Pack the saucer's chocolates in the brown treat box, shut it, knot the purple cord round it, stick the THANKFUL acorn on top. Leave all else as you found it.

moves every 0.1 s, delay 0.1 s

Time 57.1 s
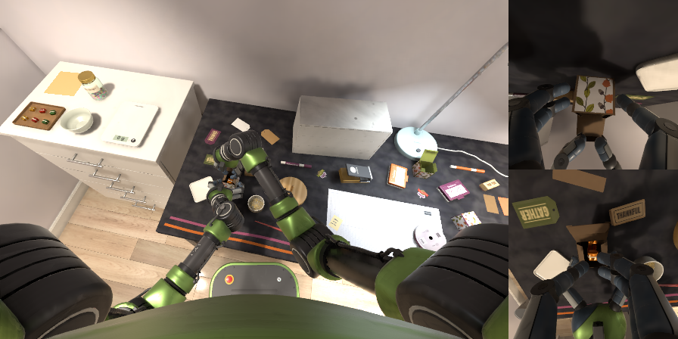C562 R473694349500600500596500472010t500486645i512513646m488513646e535650271 L472711345521567571404500528064t500541640i512460641m488460641e430653229 E500562

R509479530500501500500t500501501i500499501m500499501 Lt500495493i500505493m500505493
R514483545t500502500i500499500m500498500 Lt500495493i500505494m500505494
R517489553t500499501i500501501m500501501 L500500500t500495495i500504496m500504496
R516499548m500501500 Lt500498500i500501500m500501500
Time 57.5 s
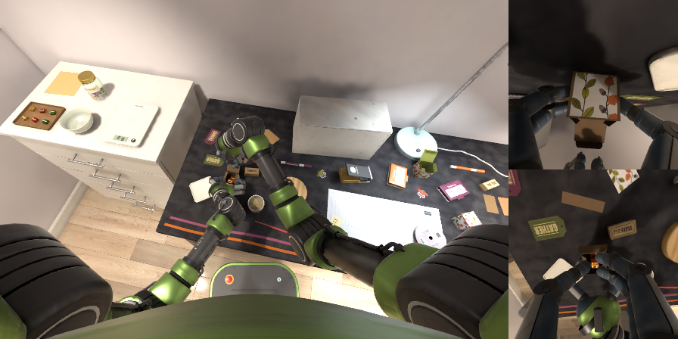C562 R476688359500600500596500472007t500488645i512512646m488512647e533648277 L473712349522567571404500529051t500535631i512467632m488467632e433654233 E500562

R512507537 Lt500496502i500502502m500502502
R506516519 Lt500494501i500504501m500504501
R502521504
R498519489m500499500 Lt500494498i500505498m500505498
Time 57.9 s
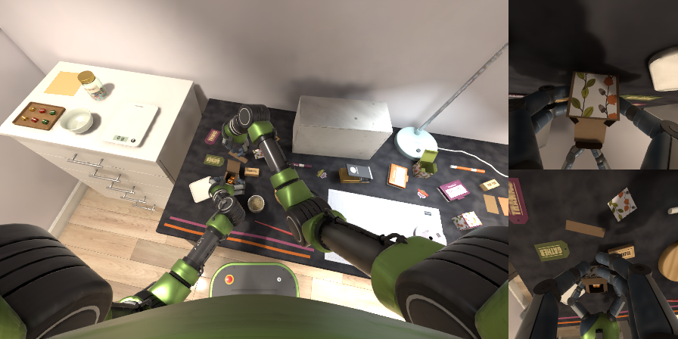C562 R480691370500600500596500471008t500487646i512512647m488513647e532643287 L473712349522567571404500529050t500534633i512467634m488467634e433654233 E500562

R495513478
R493505472
R492500470 Lm500504499
R492498470
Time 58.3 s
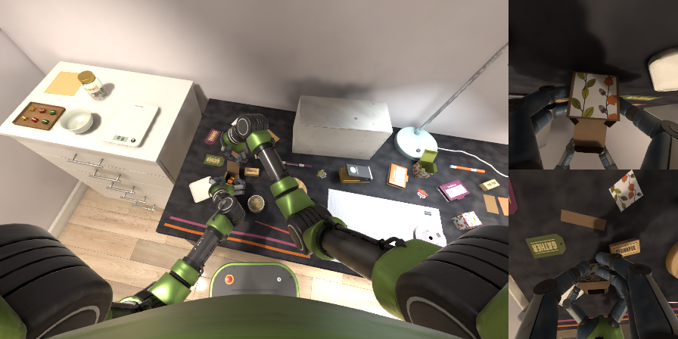C562 R478695364500600500596500471008t500487646i512512647m488512647e532645282 L473712349522567571404500529049t500534632i512467633m488468633e433654233 E500562

R491499470
R492503472
R493508474
R495512480
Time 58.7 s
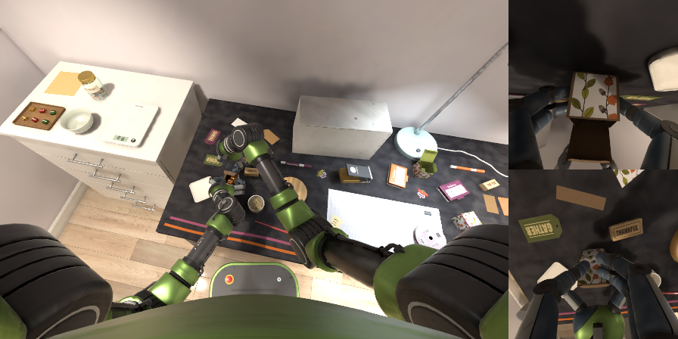C562 R475695355500600500596500471008t500487646i512512647m488512647e534648275 L473712349522567571404500529049t500534632i512467633m488467633e433654233 E500562

R497514485
R498514490
R499513492
R499511494
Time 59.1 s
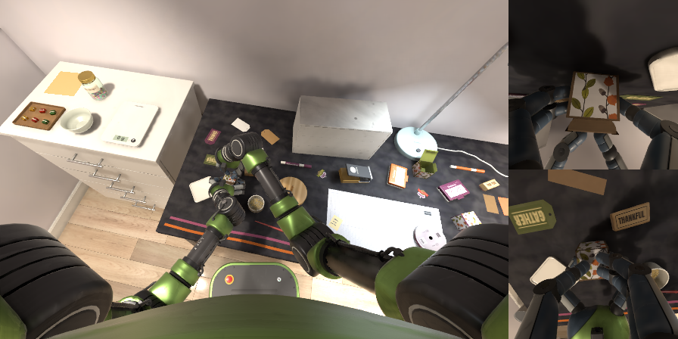C562 R474700350500600500596500471008t500487646i512512647m488512647e535650271 L473712349522567571404500529049t500534632i512467633m488467633e433654233 E500562

hold
R500492500
R501477502i500499500
R501466501
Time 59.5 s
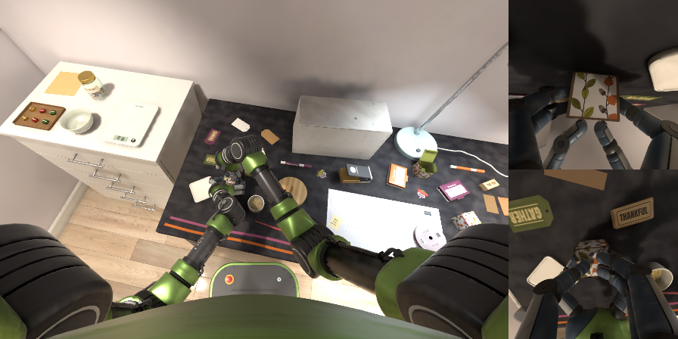C562 R473701349500600500596500471008t500487646i512513647m488512647e535650270 L473712349522567571404500529049t500534632i512467633m488467633e433654233 E500562

R500463498
R500474496
hold
hold
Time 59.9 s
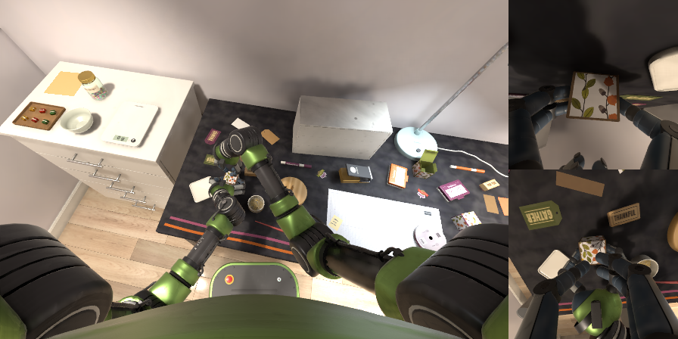C562 R473690349500600500596500471008t500487646i512512647m488512647e534650271 L473712349522567571404500529049t500534632i512467633m488467633e433654233 E500562

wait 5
R500499499
hold
hold
Rt500497501i500503501m500504501
Rt500483505i500518505m500518505
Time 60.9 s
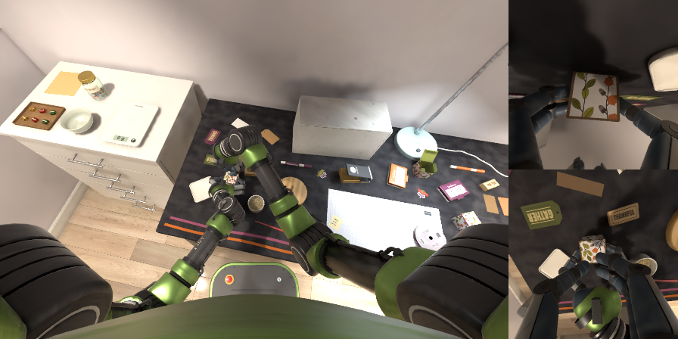C562 R473690349500600500596500471008t500487646i512512647m488512647e534650271 L473712349522567571404500529049t500534632i512467633m488467633e433654233 E500562

Rt500466505i500536505m500540505
Rt500448500i500550500m500545502
Rt500460498i500546496m500537498
Rt500471495i500528496m500524496
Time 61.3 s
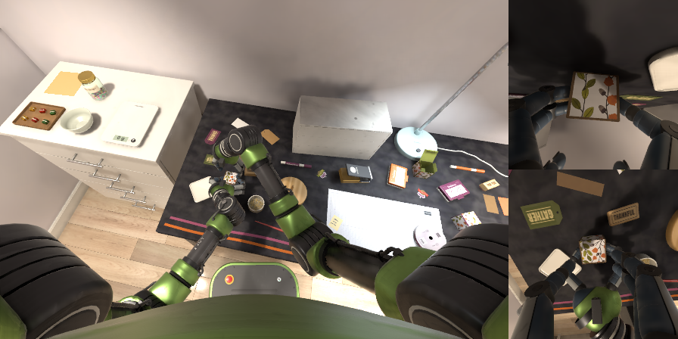C562 R473690349500600500596500471072t500455651i512543652m488545653e534650271 L473712349522567571404500529049t500534632i512467633m488467633e433654233 E500562

Rt500486496i500515496m500518495
hold
hold
R500500499t500507499i500493499m500494499 Lt500497499i500502500m500502500
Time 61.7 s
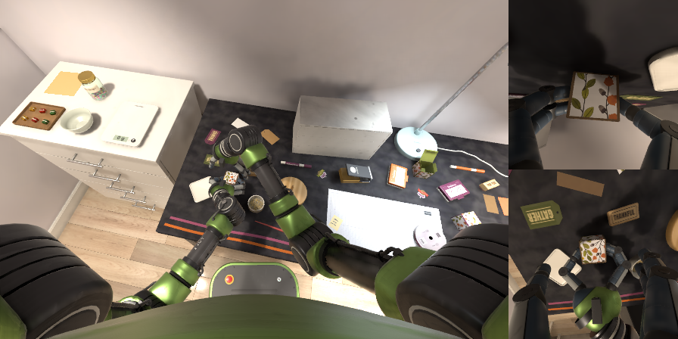C562 R473690349500600500596500471126t500426646i512573648m488572648e534650271 L473712349522567571404500529049t500534632i512467633m488467633e433654233 E500562

Rt500511500i500488500m500489500 Lt500501500i500501500m500501500
Rt500511499m500489499 Lt500501502i500499502m500499502
Rt500510499i500490499m500490499 Lt500502504i500497504m500497504
R500499498t500510499i500490499m500489499 Lt500503506i500497505m500497505
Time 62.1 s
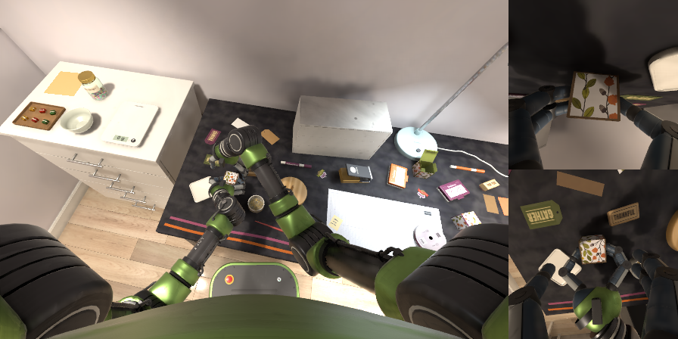C562 R473690349500600500596500471110t500436646i512563647m488563647e534650271 L473712349522567571404500529051t500535633i512467634m488467634e433654233 E500562

Rt500512500i500490499m500488500 Lt500504506i500496506m500496506
R500500498500501500500t500512500i500488500m500487500 Li500497505
Rt500503500i500498500m500497500 Lt500502502i500497503m500497503
Rt500506500i500495500m500495500
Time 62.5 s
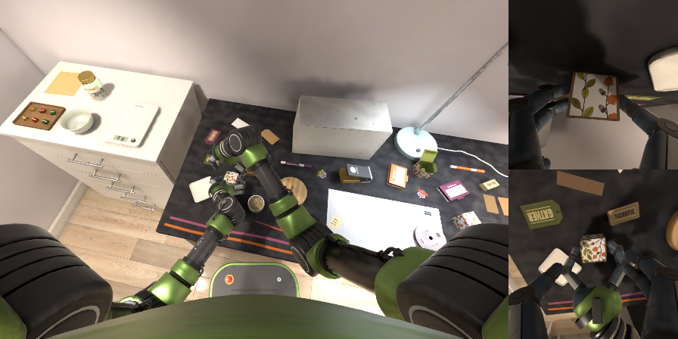C562 R473690349500600500596500471084t500449645i512551646m488549646e534650271 L473712349522567571404500529060t500539640i512462640m488462640e433654233 E500562

Rt500501500i500499500m500499500 L500499498t500501500
Rt500505500i500496500m500496500 L498497489
Rt500502500i500497500m500498500 L495494480
Rt500503500m500497500 L492491472
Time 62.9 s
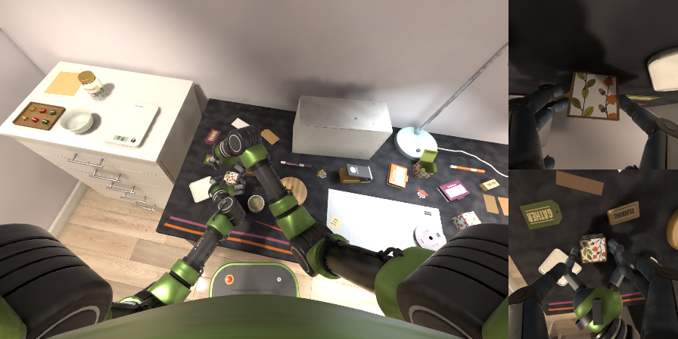C562 R473690349500600500596500471077t500453645i512547646m488546646e534650271 L473712348522567571404500529063t500541640i512460641m488460642e433654232 E500562

Rt500507500i500495500m500494500 L491490470
Rt500501500i500498500m500499500 L491490470
R501500499t500499500m500501500 L491491470500501500500
R501500499500501500500i500501500 L491491470
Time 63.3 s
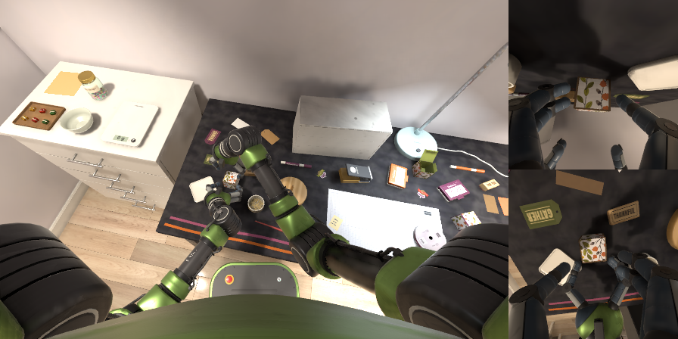C562 R473690349500600500596500471067t500458645i512543646m488541646e534650271 L470709339522567571404500529063t500541640i512460641m488460642e427652225 E500562

L492491471
L494493479
R500500498 L497496488
hold
